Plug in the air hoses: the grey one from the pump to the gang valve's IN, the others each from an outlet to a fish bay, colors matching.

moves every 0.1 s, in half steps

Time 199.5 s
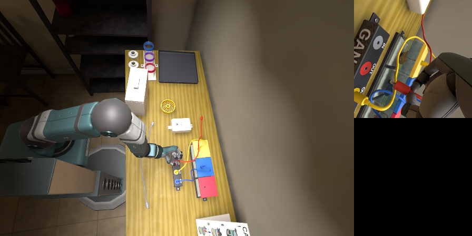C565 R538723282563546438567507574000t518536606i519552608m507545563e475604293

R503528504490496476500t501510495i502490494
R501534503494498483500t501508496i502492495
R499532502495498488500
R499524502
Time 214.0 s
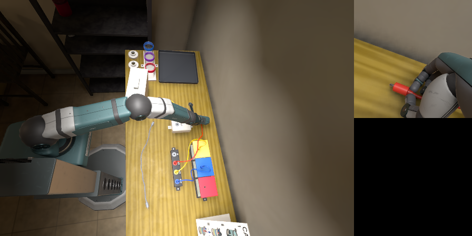C565 R580752356504595532599500487000t518535607i519555608m506543574e487643321

Rt501508495i502491495
Rt501508496m500500497
Rm500500497
Rm500500497
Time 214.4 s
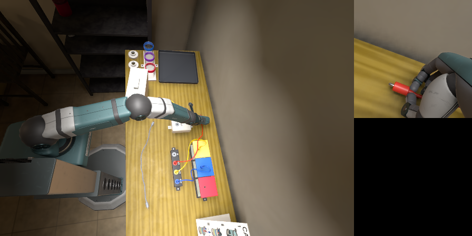C565 R580752356504595532599500487000t518536606i520553607m506543570e487643321

Rm500500497
Rm500500497
hold
Rt501508496m500500497
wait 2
Rm500501498
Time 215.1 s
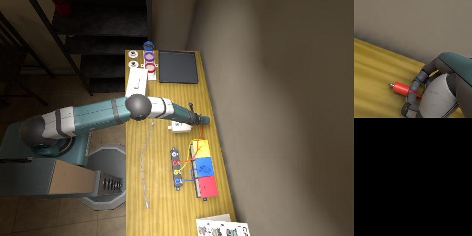C565 R580752356504595532599500487000t518536606i520553607m506544564e487643321

hold
hold
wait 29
R500488500
R500474500
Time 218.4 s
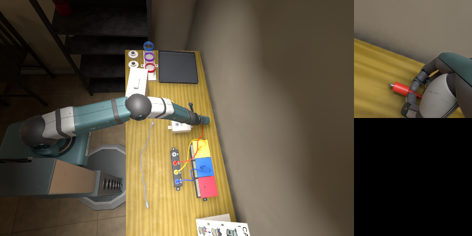C565 R580751356504595532599500487000t518536606i520553607m506544563e487642321

R498458499
R497448498498498499500
R494440499495494497500
R490440497492490498500
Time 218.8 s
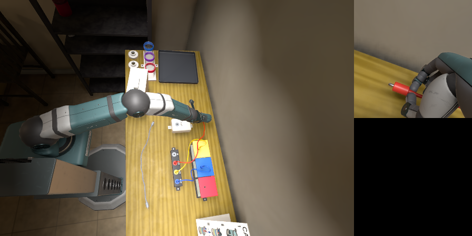C565 R580740355505595531599498489000t518536606i520553607m506544563e485633321

R482438495487484495500
R474438493482478492500
R470446492479474493500
R470456492477472492500
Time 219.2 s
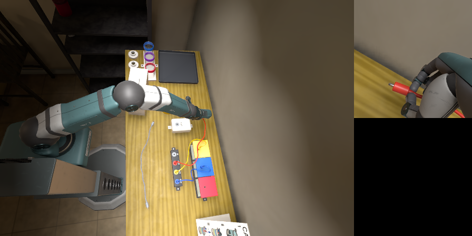C565 R575728353506598520600493505000t518536606i520553607m506544563e481619320

R469462490476472489500m500501499
R469464490476472489500
R468462491477472492500
R468462491475472491500
